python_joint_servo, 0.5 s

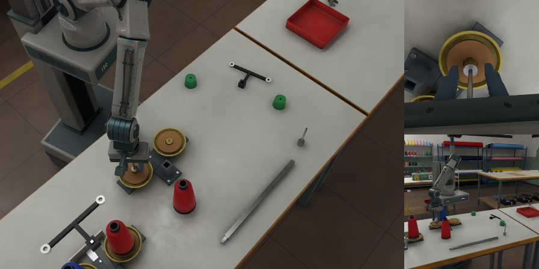R joints 12 50 -39 103 45 43 169, 453 -334 67, 0 0 -100, -90 -43 0, 39. Torso joints 536. Base. Camera 911 -770 1264, -23 46 -86, 89 46 0
arm.servo_j([0.211, 0.880, -0.680, 1.793, 0.782, 0.756, 2.957])
arm.gripper.move(0.039)
torso.move(0.536)
base.move(0.000, 0.000, 0.000)

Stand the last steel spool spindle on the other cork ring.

arm.servo_j([0.115, 0.830, -0.752, 1.879, 0.817, 0.759, 2.861])
